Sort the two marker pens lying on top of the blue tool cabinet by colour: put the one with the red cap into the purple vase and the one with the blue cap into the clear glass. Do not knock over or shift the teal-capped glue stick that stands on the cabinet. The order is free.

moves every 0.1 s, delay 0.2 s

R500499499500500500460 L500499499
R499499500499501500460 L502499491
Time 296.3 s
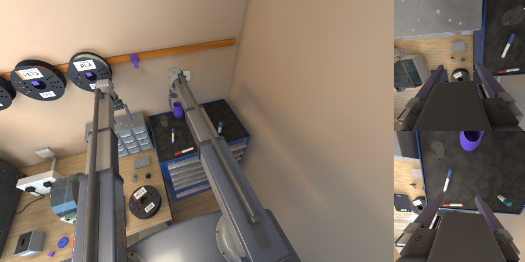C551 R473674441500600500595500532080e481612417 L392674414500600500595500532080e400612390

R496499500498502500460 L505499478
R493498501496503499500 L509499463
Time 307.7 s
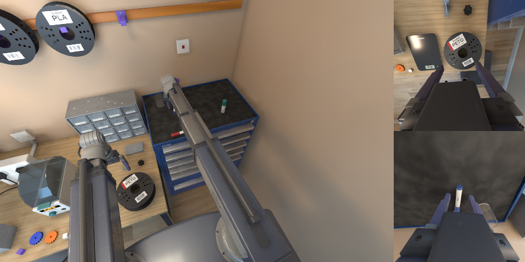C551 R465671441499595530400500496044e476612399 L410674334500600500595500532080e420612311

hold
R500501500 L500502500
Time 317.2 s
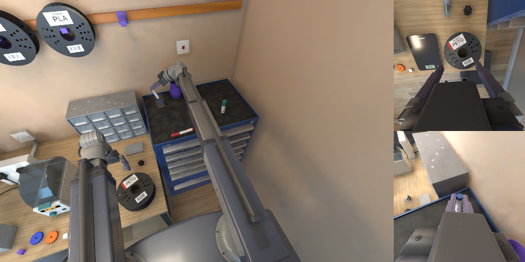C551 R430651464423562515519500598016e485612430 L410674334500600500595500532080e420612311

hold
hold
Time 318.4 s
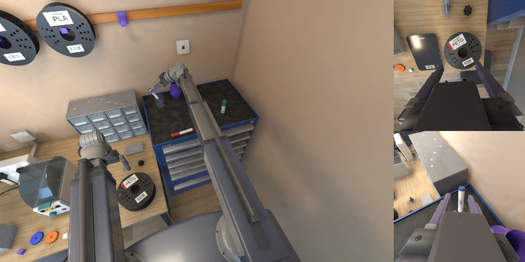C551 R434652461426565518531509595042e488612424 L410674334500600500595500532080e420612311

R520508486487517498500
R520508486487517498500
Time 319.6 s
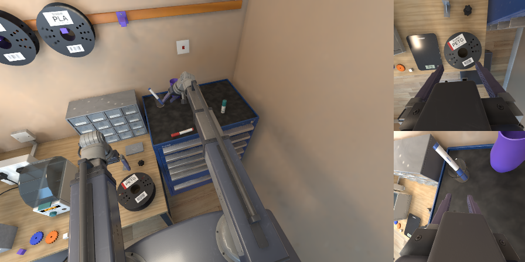C551 R457662443447581526583542538040e497612402 L410674334500600500595500532080e420612311

R518507483488517499500
R517507483488517499500
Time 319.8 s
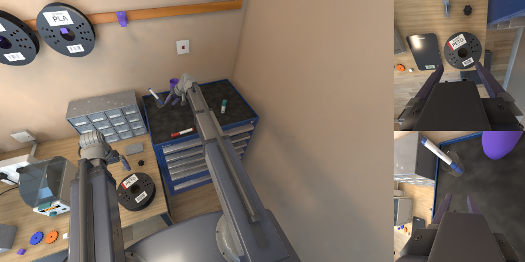C551 R460664440451583526587543524040e498612399 L410674334500600500595500532080e420612311

R517507483487517498500
R517507482487518498500
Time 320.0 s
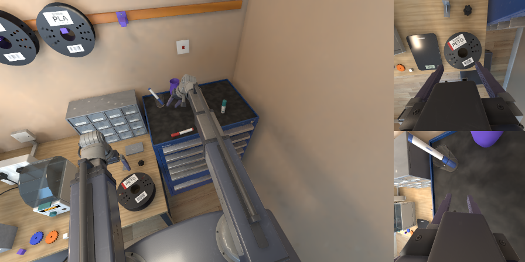C551 R464665437455586524589544510040e499612397 L410674334500600500595500532080e420612311

R517506483488517498500
R517506482488517499500
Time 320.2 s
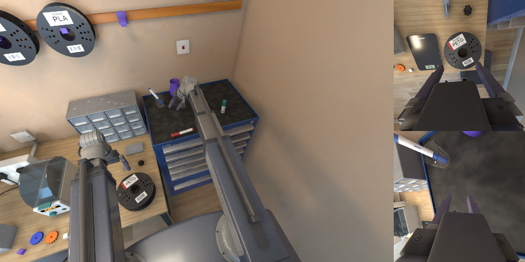C551 R467667433458588522590544496040e500612395 L410674334500600500595500532080e420612311

R517505482487517499500
R517505482487517499500
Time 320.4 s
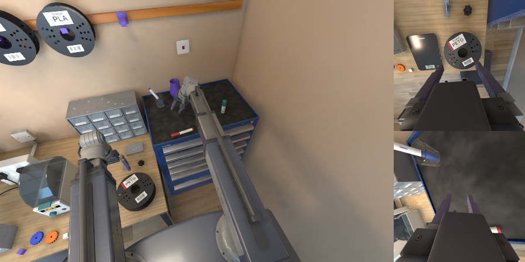C551 R470668430462590519589542482040e501612393 L410674334500600500595500532080e420612311

R516505482488517498500
R516504482488517498500
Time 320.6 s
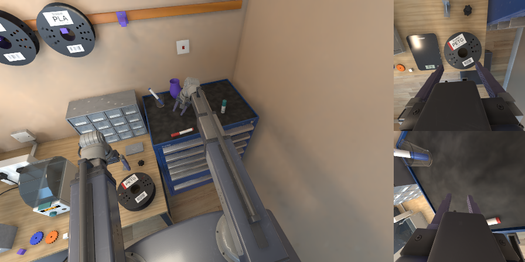C551 R473669427464592516587540471040e502612392 L410674334500600500595500532080e420612311

R516503481488517499500
R517502482487517499500
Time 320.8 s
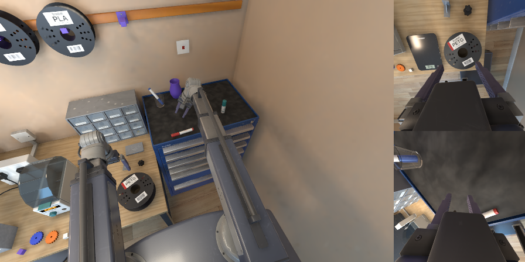C551 R477670423467594512582535455040e504612390 L410674334500600500595500532080e420612311

R517502482487517498500
R517502482487517498500
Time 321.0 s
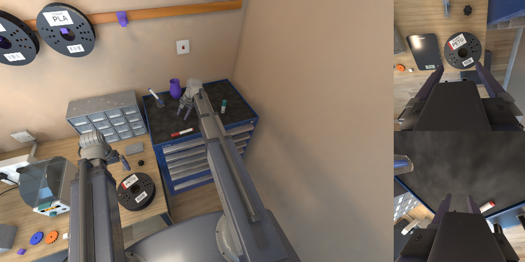C551 R480671419469595508576530443040e506612390 L410674334500600500595500532080e420612311

R516501482488517498500
R516500482488517499500
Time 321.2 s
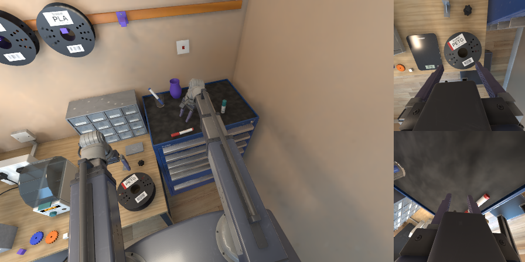C551 R483672416471596503569523432040e507612389 L410674334500600500595500532080e420612311

R517499482488517499500
R517498483488517499500
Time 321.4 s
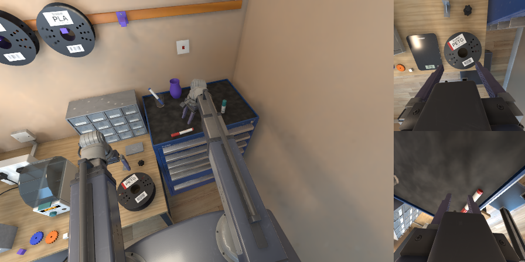C551 R487672412472596498561517422040e510612388 L410674334500600500595500532080e420612311

R515498485489515499500
R511498489491511499500
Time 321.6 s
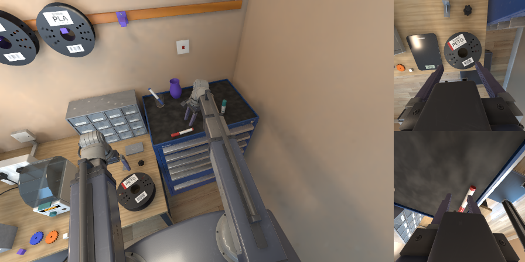C551 R489672409472596495554512416040e511612388 L410674334500600500595500532080e420612311

R506499494495506499500
R502499498
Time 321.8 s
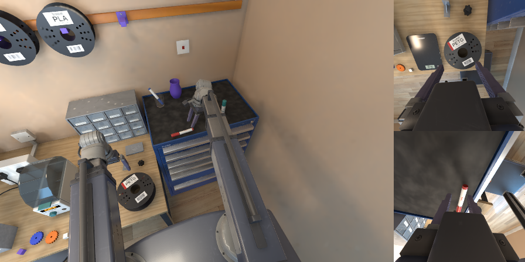C551 R493671406471595490542503409040e515612387 L410674334500600500595500532080e420612311

hold
R500499499500500500500
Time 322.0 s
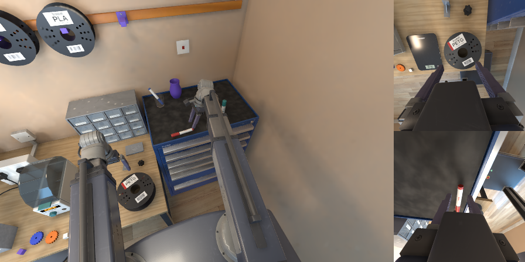C551 R494671405471595488539500408040e515612388 L410674334500600500595500532080e420612311

hold
R500502500 L500502500
R500509500e500510501 L500509500e500510500
R500517500e500518500 L500518500e500518500
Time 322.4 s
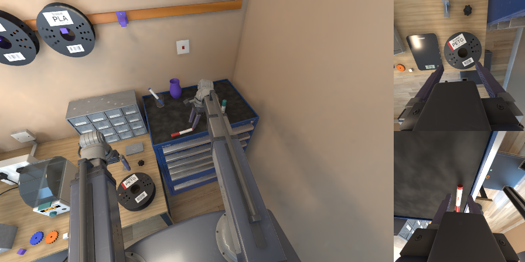C551 R494671405472595488539500408040e515612387 L410674334500600500595500532080e420612311

R500523500e500523500 L500523500e500523499
R500524500e500524500 L500524499e500524499
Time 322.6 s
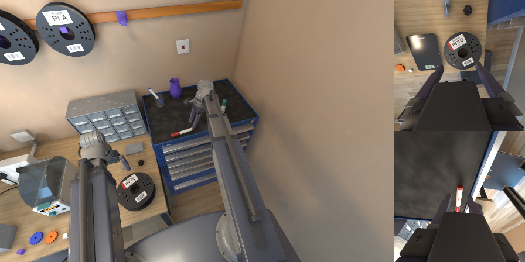C551 R494671405472595488539500408040e515613387 L410674334500600500595500532080e420613311

R500519500e500520500 L500519499e500520499
R500510499e500511500 L500510499e500511500
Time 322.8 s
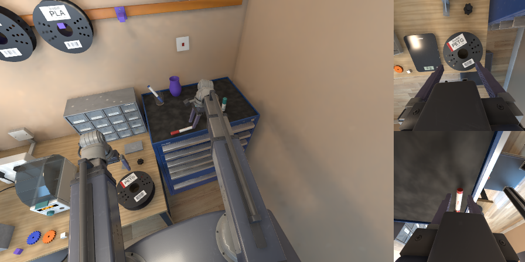C551 R494671405472595488539500408040e515613387 L410674334500600500595500532080e420613311

hold
hold
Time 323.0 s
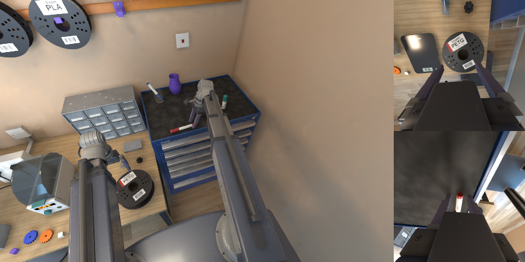C551 R494671405472595488539500408040e515612387 L410674334500600500595500532080e420612311

hold
hold
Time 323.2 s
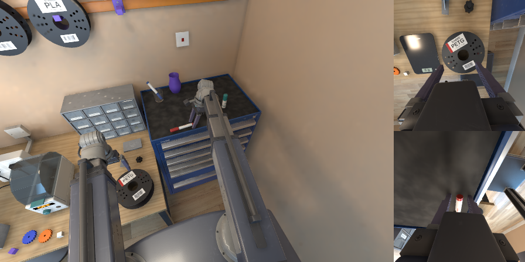C551 R494671405472595488539500408040e515612387 L410674334500600500595500532080e420612311

R500499500500500500460
hold
hold
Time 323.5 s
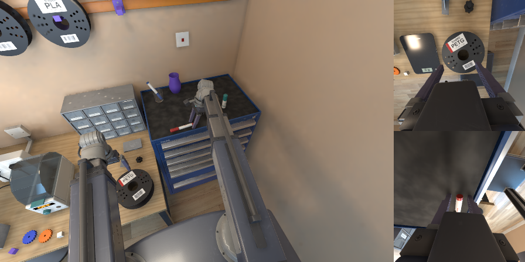C551 R494671405472595488539500408040e515612387 L410674334500600500595500532080e420612311

hold
hold
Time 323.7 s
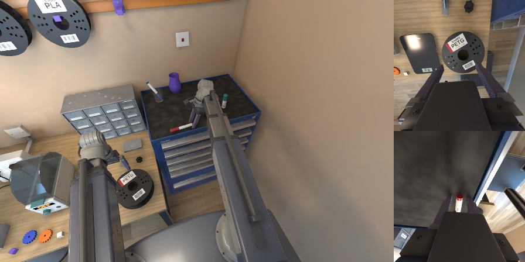C551 R494671405472595488539500408026e515612387 L410674334500600500595500532080e420612311

hold
hold
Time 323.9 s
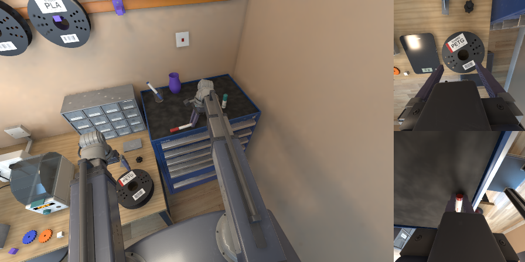C551 R494671405472595488539500408016e515612387 L410674334500600500595500532080e420612311

hold
R500498500 L500498500
R500492500e500493500 L500493500e500493500
R500484500e500485500 L500484500e500485500
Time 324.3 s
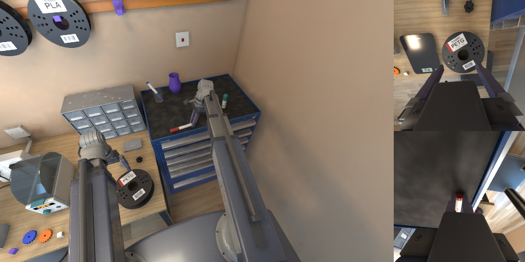C551 R494671405472595488539500408016e515612387 L410674334500600500595500532080e420612311

R500476499e501478501 L500476500e500478500
R500470499e502475501 L500470500e500475500
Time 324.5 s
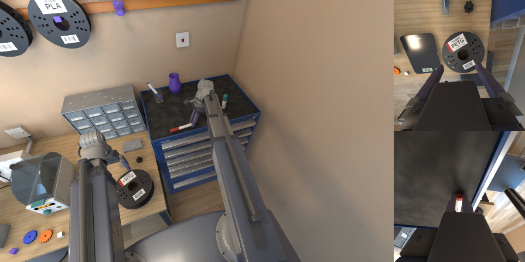C551 R494671405472595488539500408016e515612387 L410674334500600500595500532080e420612311

R500467500e504475502 L500467500e500475500
R500468500e503476502 L500468500e500476500
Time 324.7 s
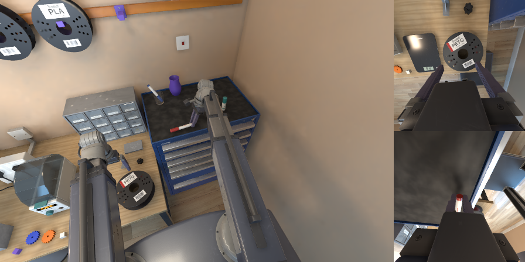C551 R494671405471595488539500408016e515612387 L410674334500600500595500532080e420612311

R500470500e501476501 L500469499e500476499
R500469499e500476500 L500468499e500476499
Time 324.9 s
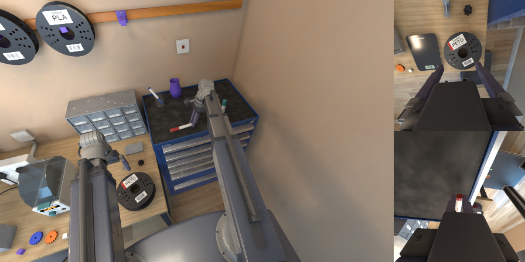C551 R494671405470595487539500408016e516612388 L410674334500600500595500532080e420612311

R499470500e500476500 L500469499e500476500
R500472500e499476500 L500471500e500476500
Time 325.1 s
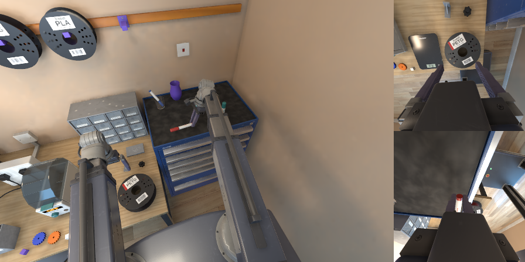C551 R494671405470595487539500408016e516612388 L410674334500600500595500532080e420612311

R500478500e497478499 L500477500e500478500
R500487499
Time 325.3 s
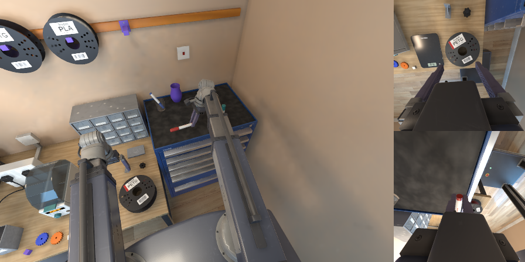C551 R494671405471595488539500408016e516612388 L410674334500600500595500532080e420612311

hold
L500500500
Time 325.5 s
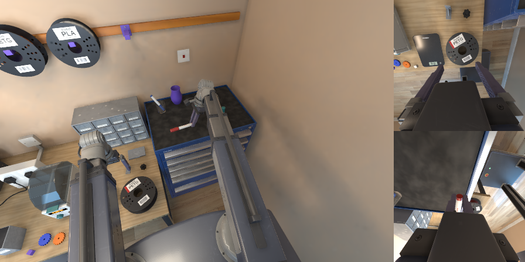C551 R494671405472595488539500408016e515612387 L410674334500600500595500532080e420612311

hold
hold
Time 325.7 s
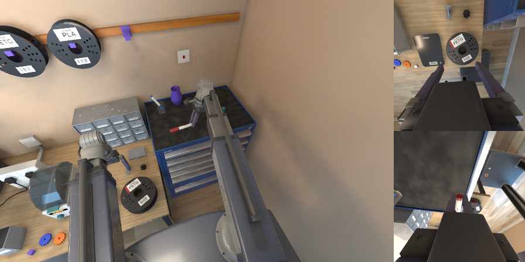C551 R494671405472595488539500408016e515612387 L410674334500600500595500532080e420612311

hold
R499502508503498497500
R499504518507496494500
R497506526510494490500
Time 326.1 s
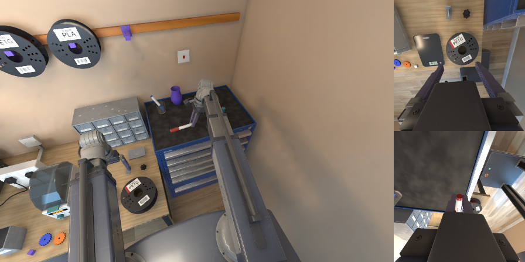C551 R494671405472595488539500408016e515612387 L410674334500600500595500532080e420612311

R496506528512494488500
R493504527514493487500
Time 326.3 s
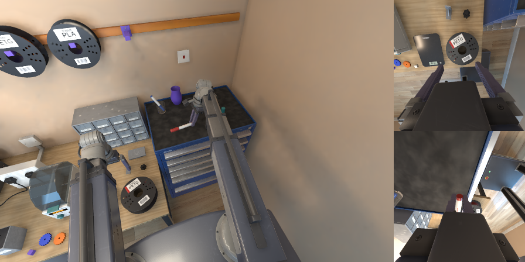C551 R493673409477597492542503409016e511612389 L410674334500600500595500532080e420612311

R493501524515493487500
R492498521514492487500
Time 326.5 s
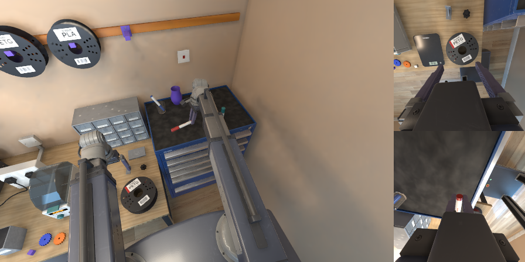C551 R493674415486599500546506412016e505612390 L410674334500600500595500532080e420612311

R491496520514492487500
R490493519514492487500
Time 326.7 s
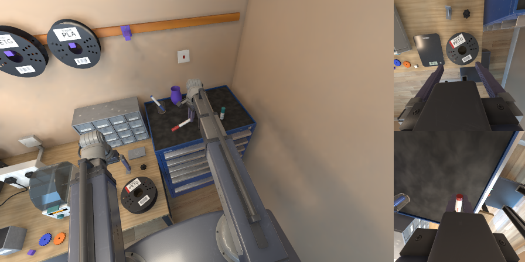C551 R491674419495599509552511415016e499612389 L410674334500600500595500532080e420612311

R490491518514493487500
R489488518514493487500
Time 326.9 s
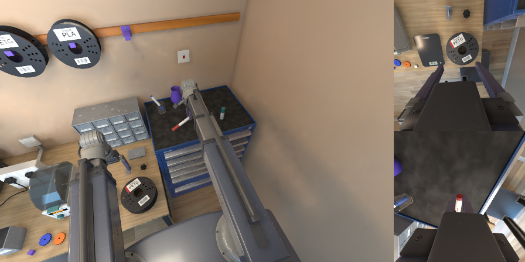C551 R490674422501599516556513418016e496612388 L410674334500600500595500532080e420612311

R488486519514493487500
R487483520514493487500
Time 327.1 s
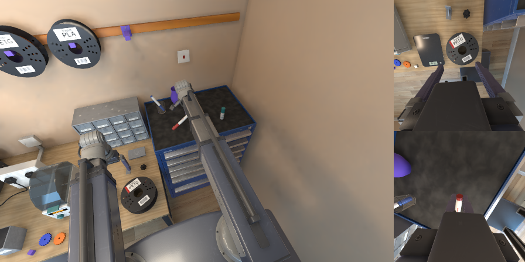C551 R487672427511596528563515424016e488612386 L410674334500600500595500532080e420612311

R487481521514492487500
R486479524514492487500
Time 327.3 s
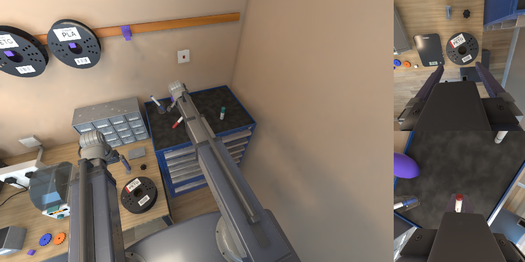C551 R485669431517591537568516428016e482612384 L410674334500600500595500532080e420612311

R486477525514492487500
R485474528514493487500
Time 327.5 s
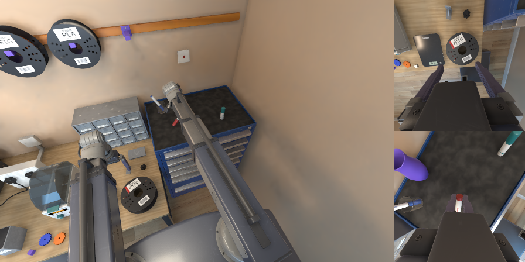C551 R482665435523585547573516434016e477612383 L410674334500600500595500532080e420612311

R485472529514493487500
R485470533514492487500
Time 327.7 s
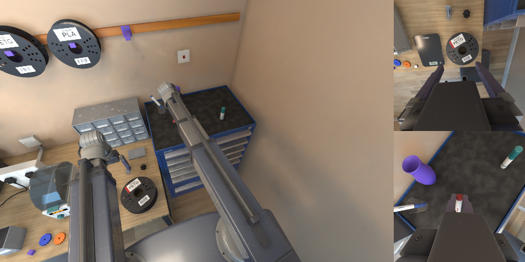C551 R479661440528578556578515439016e472612383 L410674334500600500595500532080e420612311

R485469534514492487500
R485467537514492487500
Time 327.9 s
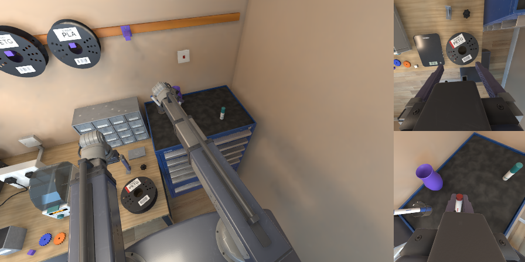C551 R477657445531572562581514443016e470612384 L410674334500600500595500532080e420612311

R484465538515493487500
R484464540515493487500
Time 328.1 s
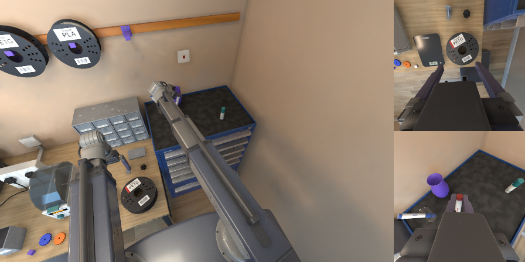C551 R473650453534561572586511450016e464612388 L410674334500600500595500532080e420612311

R484464542514493487500
R487468545512493488500
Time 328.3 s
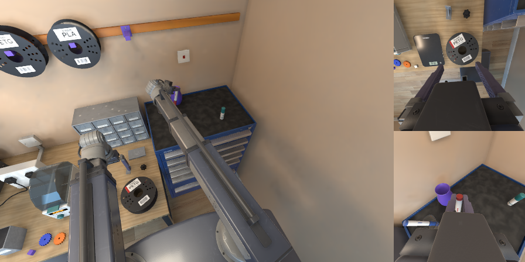C551 R470643461535550579589508455016e460612391 L410674334500600500595500532080e420612311

R490474547510494491500
R495484544506497495500
